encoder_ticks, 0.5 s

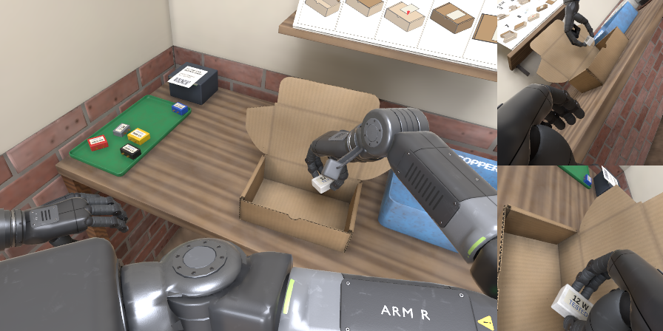R joints 81 130 -70 122 109 -51 -26, 279 -535 123, 5 -17 -98, 97 24 1, 27, tips 15 26 124, 23 69 125, 6 67 125, -10 43 56, -22 41 51. L joints 36 14 -42 132 54 -70 -19, 326 -100 63, 18 -49 -85, 0 87 -50, 60, tips 15 -10 125, 21 -84 125, 4 -84 125, -13 -85 121, -28 -87 109. Torso joints 181. Base. Camera -127 -188 614, 68 -29 -68, -36 -93 4
2973,3525,1253,3431,3283,1469,1755,27,15,26,124,23,69,125,6,67,125,-10,43,56,-22,41,51,2454,2204,1573,3553,2663,1255,1830,60,15,-10,125,21,-84,125,4,-84,125,-13,-85,121,-28,-87,109,181,0,0,2048

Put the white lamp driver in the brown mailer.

2998,3504,1073,3396,3233,1586,1685,13,15,44,119,22,60,123,5,58,121,-10,44,55,-22,41,51,2455,2203,1573,3555,2662,1254,1831,60,15,-10,125,22,-85,125,4,-85,125,-13,-85,121,-28,-87,109,180,0,0,2048
